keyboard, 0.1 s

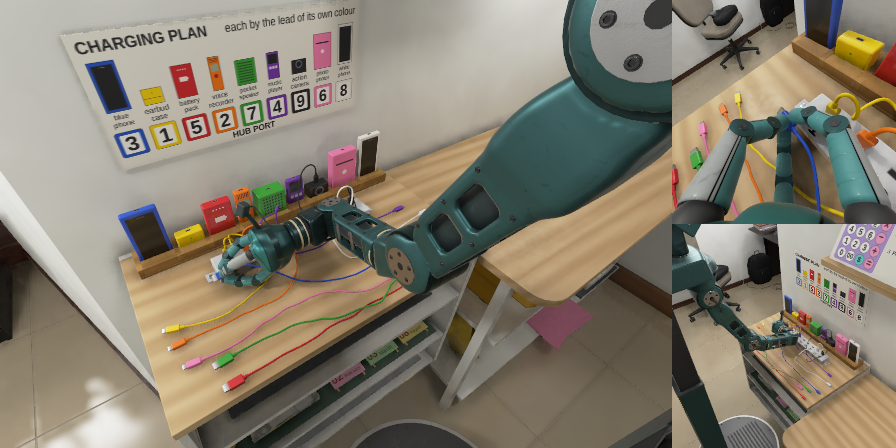R -212 546 461, -83 54 -10, 30 60 74, 4, tips 0 -2 149, 13 8 152, -12 7 152. Base. Camera 592, 1 67 74, 100 -1 0

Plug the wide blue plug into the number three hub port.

> w1 i2 j1 z13 index -1 -1 -1 middle 1 -1 -2
